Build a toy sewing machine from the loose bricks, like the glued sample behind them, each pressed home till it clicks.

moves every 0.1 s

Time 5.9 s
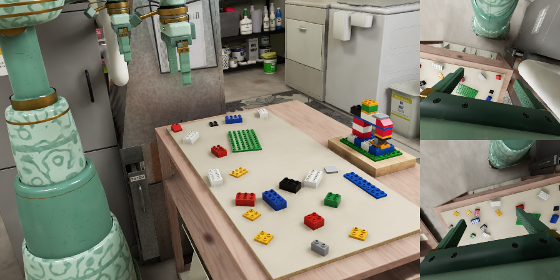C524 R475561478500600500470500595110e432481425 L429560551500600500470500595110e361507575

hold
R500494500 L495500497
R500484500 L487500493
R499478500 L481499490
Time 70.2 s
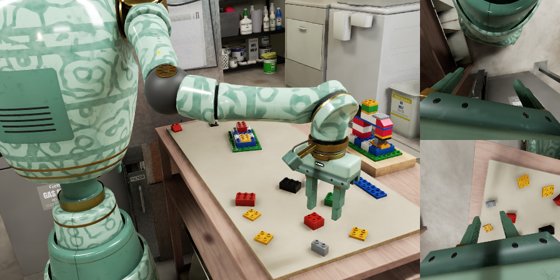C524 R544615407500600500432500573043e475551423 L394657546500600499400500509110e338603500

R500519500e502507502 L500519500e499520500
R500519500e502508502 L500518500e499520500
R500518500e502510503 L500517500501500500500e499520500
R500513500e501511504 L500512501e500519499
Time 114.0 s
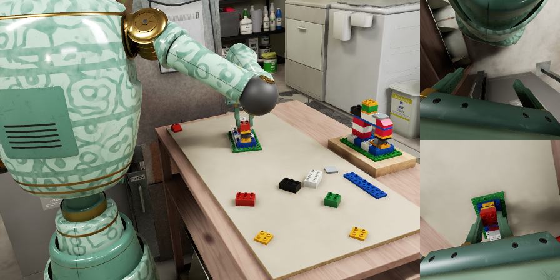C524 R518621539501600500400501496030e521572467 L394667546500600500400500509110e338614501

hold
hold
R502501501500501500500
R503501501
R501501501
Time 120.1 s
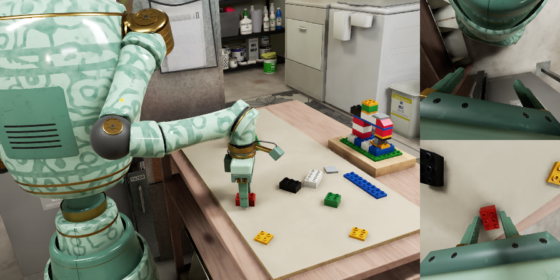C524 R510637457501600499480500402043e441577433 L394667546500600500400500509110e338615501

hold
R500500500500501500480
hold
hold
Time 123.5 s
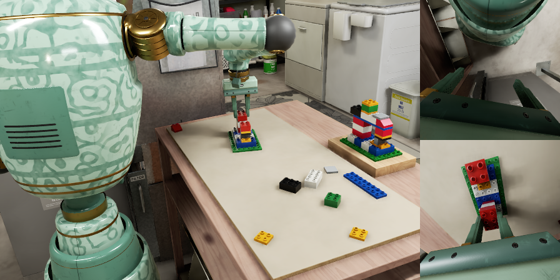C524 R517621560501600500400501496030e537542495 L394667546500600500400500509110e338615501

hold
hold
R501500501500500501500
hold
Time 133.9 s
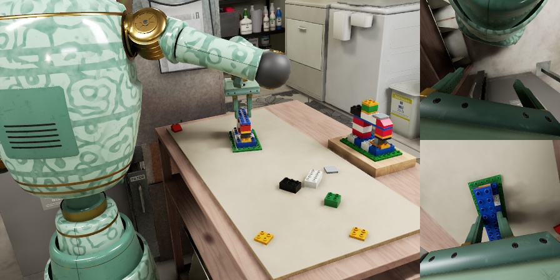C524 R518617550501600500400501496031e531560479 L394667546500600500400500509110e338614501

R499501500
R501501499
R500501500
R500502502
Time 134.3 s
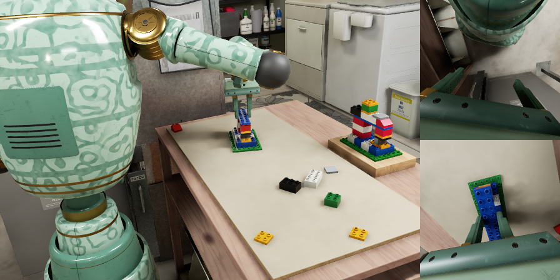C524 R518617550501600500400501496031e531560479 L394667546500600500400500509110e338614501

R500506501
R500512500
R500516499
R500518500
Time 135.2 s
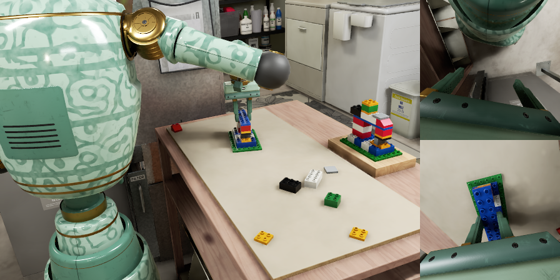C524 R518620551501600501400502496031e531560480 L394667546500600500400500509110e338614501

R500504499
R500502499
R500501499500501501510
hold
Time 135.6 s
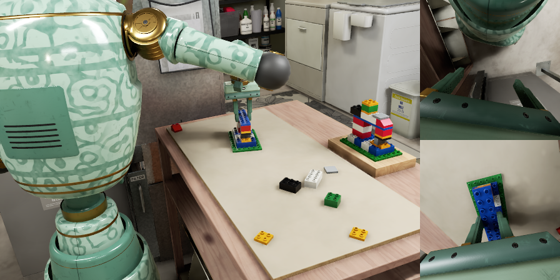C524 R518620550501600501400501497036e531561479 L394667546500600500400500509110e338614501

hold
hold
hold
hold
R500490500500501500500
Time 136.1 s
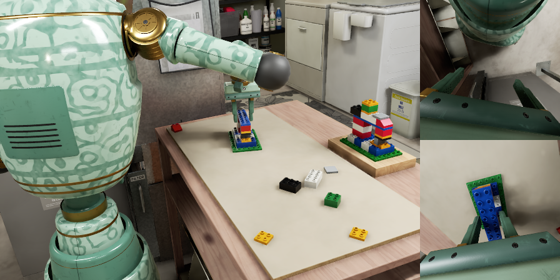C524 R518620550501600501400501497041e531561479 L394667546500600500400500509110e338614501

R500478500500502500500
R501467499500504500500
R504462495499507500503
R515474482499508500500
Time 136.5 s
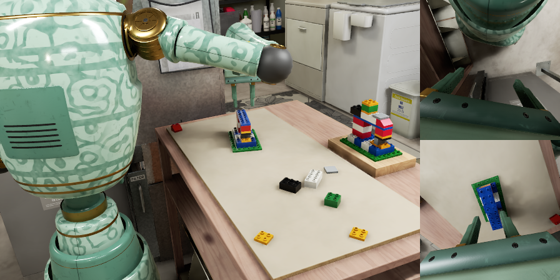C524 R520606549501600500400501505044e532556478 L394667546500600500400500509110e338614501

R528492469500507500500
R533507461500507500500
R531514459500508500500e473525466
R527516457500508499500e470525469
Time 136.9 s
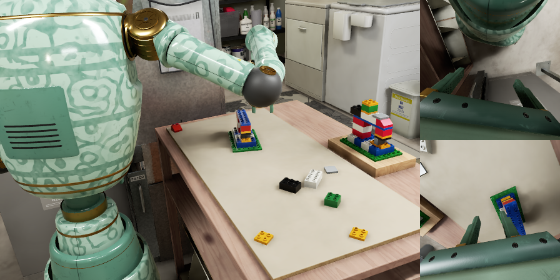C524 R534609532500600501401500517044e523565463 L394667546500600500400500509110e338614501

R525517455499508499500e469522472
R523518453499508500500e468520475
R521517452500507500500e468519478
R519517452500507499500e468519482
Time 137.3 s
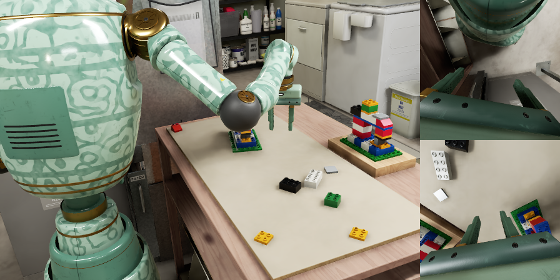C524 R544616512500600501404500528044e509575452 L394667546500600500400500509110e338615501

R518517452499508499500e470518487
R518518451499508499500
R518518450499508500500
R517517450500508500500e479514498
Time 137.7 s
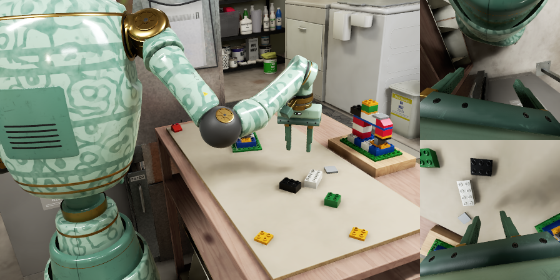C524 R553623490501600501408500539044e497581447 L394667546500600500400500509110e338615501

R516517453500507499500e482515502
R512518463499507499500e488513504
R509517474499507500500e493510505
R505510487499505500500
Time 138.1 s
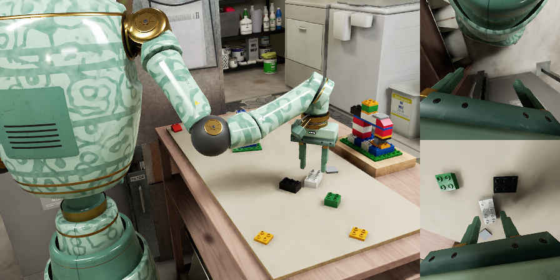C524 R558630476501600501413500548044e492587448 L394667546500600500400500509110e338614501

hold
R499500499
hold
R500502500
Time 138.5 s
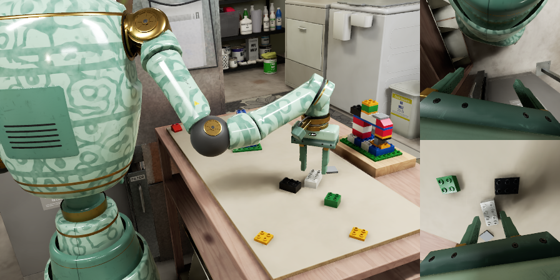C524 R558631476501600500413501549044e492587448 L394667546500600500400500509110e338614501

R500511500
R499519500500501501500
R499516500
R500507500
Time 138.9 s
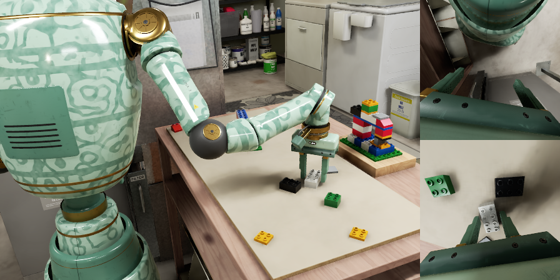C524 R558637476500600500413500550044e491590451 L394667546500600500400500509110e338614501

R500502500
hold
R500500500
R500500500500500500479
hold
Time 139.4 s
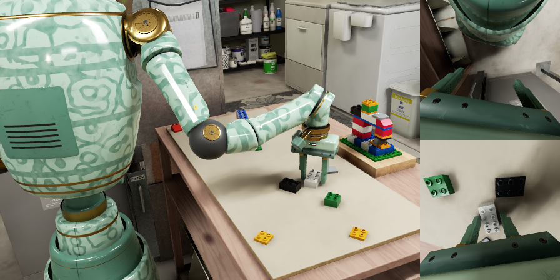C524 R558637476500600500413500550035e491590451 L394667546500600500400500509110e338614501

hold
hold
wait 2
R498492504500498500490
R495484512500496500500
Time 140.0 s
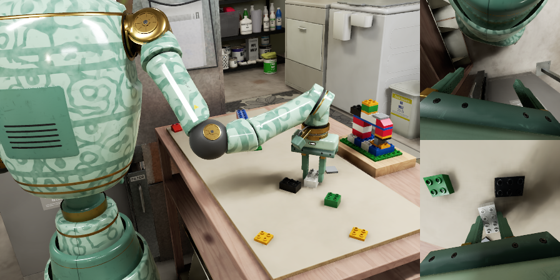C524 R558636477500600500413500549030e491589450 L394667546500600500400500509110e338614501

R490481524500494500500e504495497
R487481535500493500500
R484482542500492500500
R482483546500491501500
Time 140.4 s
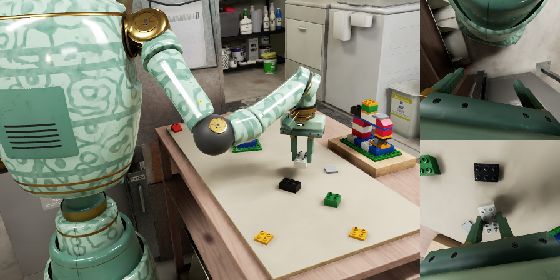C524 R552628491501600499408501540030e494586449 L394667546500600500400500509110e338614501

R482483547501491501500e521488504
R482483547501491501500e524489509
R481482547501491501500e528486512
R480482547500491500500e530484514
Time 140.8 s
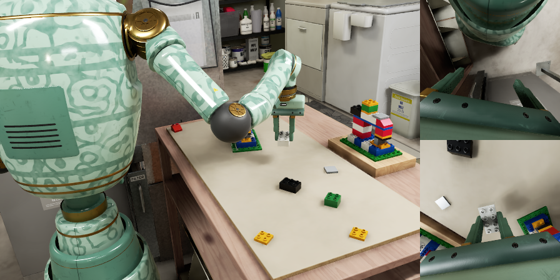C524 R543620511500600500404501526030e505580452 L394667546500600500400500509110e338614501

R479483547500491500500e532482518
R478483546501492501500e532482523
R476482545501492501500e531481526
R474482544501491500500e530480530
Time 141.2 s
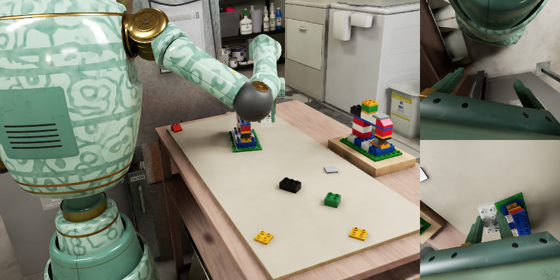C524 R533613532501600500401501514030e519571462 L394667546500600500400500509110e338614501

R471485542501491501500
R469489539501491501500
R475502530501492500500
R484513520501493500500
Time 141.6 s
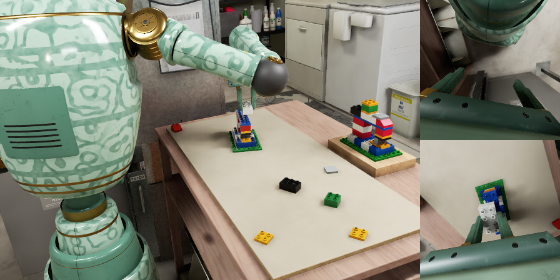C524 R520610548501600500400501500030e529563477 L394667546500600500400500509110e338614501

R492514510
R498510503
R500505501
hold
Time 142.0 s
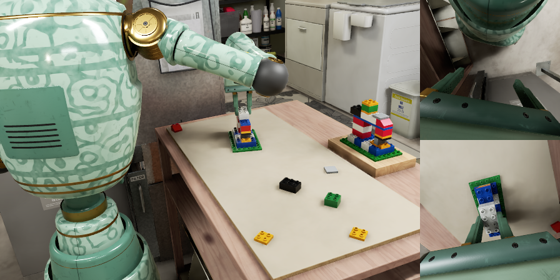C524 R518614550500600500400500497030e529564479 L394667546500600500400500509110e338614501

hold
R501501501
R501501502499500501500
R500501501
R499501499
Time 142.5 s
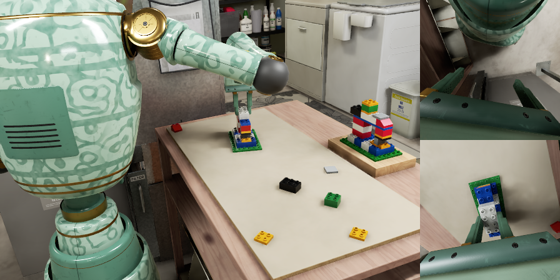C524 R518615550499600499400499497030e530563479 L394667546500600500400500509110e338614501

R500501499
R502502500
R501507500
R500512500
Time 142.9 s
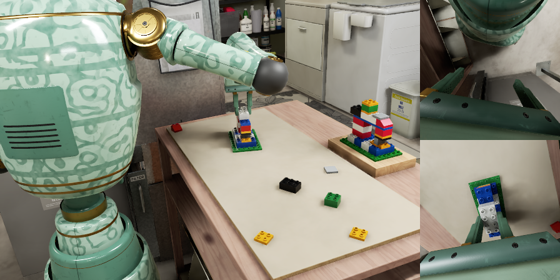C524 R518615550499600500400499497030e529564479 L394667546500600500400500509110e338614501

R500515500e495512499
R500518500500500500500
R500519500
hold
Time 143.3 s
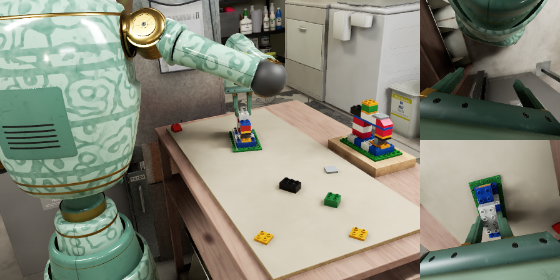C524 R518615550501600500400501496031e529565479 L394667546501600500400501509110e338614501

hold
hold
R500511499
R500504499
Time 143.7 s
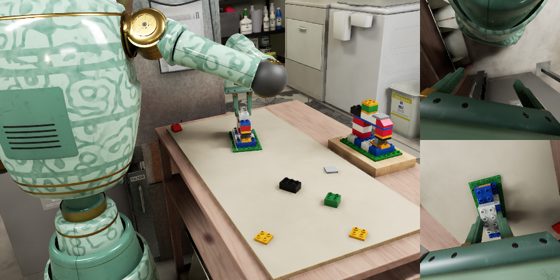C524 R518616550500600500400500496030e529565479 L394667546500600500400500509110e338615501

R500502500
R500501500500500501510
hold
hold
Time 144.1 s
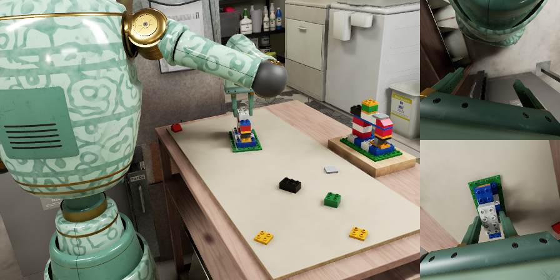C524 R518616550499600500400499496040e529565479 L394667546500600500400500509110e338615501

hold
hold
hold
R500497500e504488500 L500498500
R500490500e509469500 L500490501e501491499
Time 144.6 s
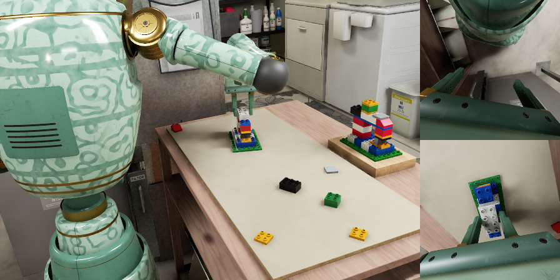C524 R518615550499600500400499497040e530563479 L394666546500600500400500509110e338614501

R500481499e509458501 L500482501e501483498
R499476499e507459501 L500478500501500500500e501479497
R499477499e505464501 L499477499e501479497
R500481500e504470501 L499480499e500480499
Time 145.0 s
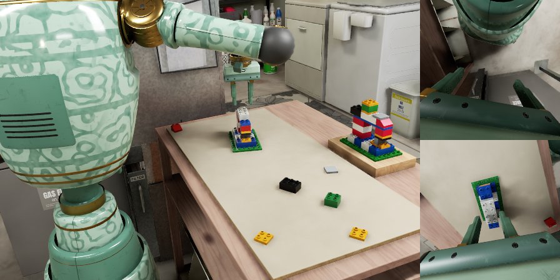C524 R518605550499600500400499496040e533546479 L394656547500600501400500509110e339606499

R500488500e502477502 L500488499499500500500e499483501
L500496499
hold
hold
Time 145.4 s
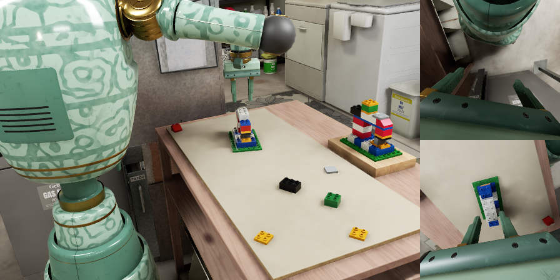C524 R518603550499600500400499496040e534540480 L394654546500600500400500509110e338601500

hold
hold
hold
Re497511498
Re493524498
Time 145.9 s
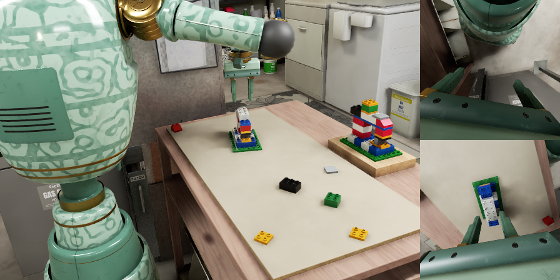C524 R518603550499600500400499496040e533542480 L394654546500600500400500509110e338602500

Re490531499
Re488533500
R500500500e487532501
Re486531503
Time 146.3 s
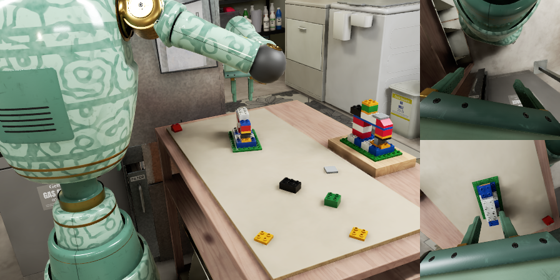C524 R518603550499600500400499496040e528556479 L394654546500600500400500509110e339602500

Re486528504
hold
hold
hold
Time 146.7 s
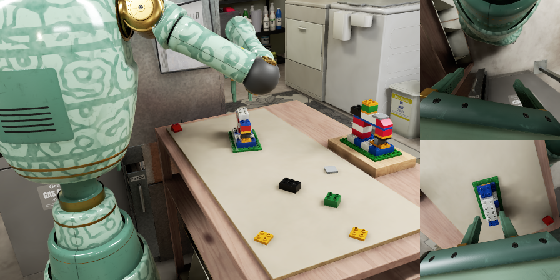C524 R518603550499600500400499496040e524563480 L394654546500600500400500509110e339602500

R494496503500499499500e502498505
R486495508500497499500
R475502515500494500500
R466511521500493500503e500506526
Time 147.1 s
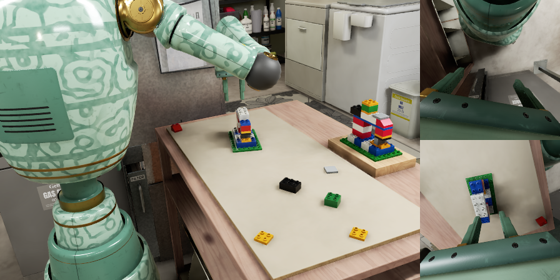C524 R510603555500600500400500490040e526562485 L394654546500600500400500509110e338602500

R462516524500492500500e494516531
R461518524500491501500e488522532
R460519524500492501500e483525532
R460519524501492500500e478526531
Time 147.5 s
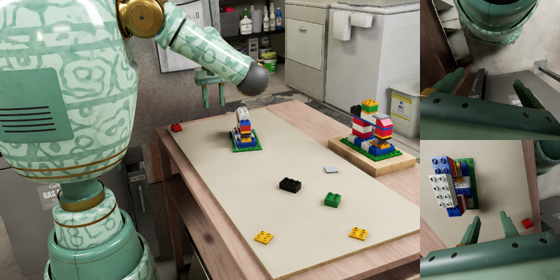C524 R492612565500600499402500478043e521570499 L394654546500600500400500509110e338602500

R459519525501491500500e474527530
R460519525501491501500e471526529
R460519524501492501500e468525528
R460520524500492500500e465522526
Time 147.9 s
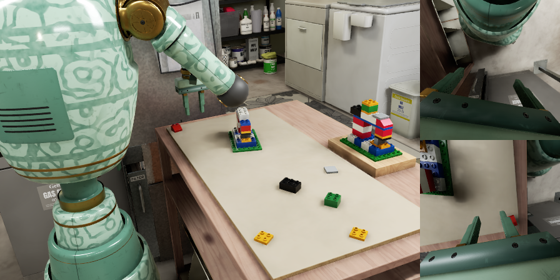C524 R475621575500600499406500465043e508581512 L394654546500600500400500509110e339602500

R460520524500491500500e463520525
R462520523501491500500e463517521
R469519518501492500500e469513515
R477516513501492500500
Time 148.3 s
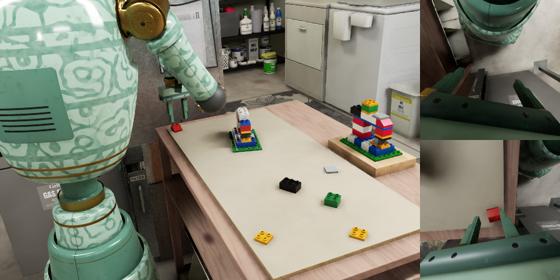C524 R459629584501600499412500453043e493588521 L394654546500600500400500509110e338602500

R488509506
R496502502
hold
hold
R501513500
